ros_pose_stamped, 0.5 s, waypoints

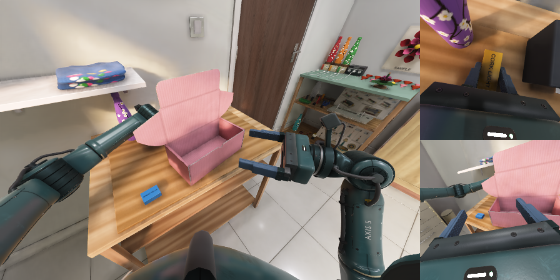R 363 -113 228, 43 90 -7, 90 -44 -1, 110. L 687 256 35, 50 30 -81, 49 -87 -1, 39. Base. Head -3 39. Camera 115 -4 452, 78 -4 -63, -5 -100 0
right_pose: {position: {x: 0.3635, y: -0.1128, z: 0.2277}, orientation: {x: -0.621, y: -0.387, z: -0.577, w: 0.364}}
right_gripper: {position: 0.1100}
left_pose: {position: {x: 0.6866, y: 0.2564, z: 0.0346}, orientation: {x: -0.921, y: -0.240, z: -0.294, w: 0.083}}
left_gripper: {position: 0.0391}
base: {forward: 0.0000, left: 0.0000, turn_left: 0.000}
head: {pan: -0.049, tilt: 0.676}

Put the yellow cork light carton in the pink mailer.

left_pose: {position: {x: 0.6758, y: 0.2593, z: 0.0514}, orientation: {x: -0.927, y: -0.229, z: -0.290, w: 0.070}}
left_gripper: {position: 0.0362}
base: {forward: 0.0000, left: -0.0001, turn_left: 0.000}
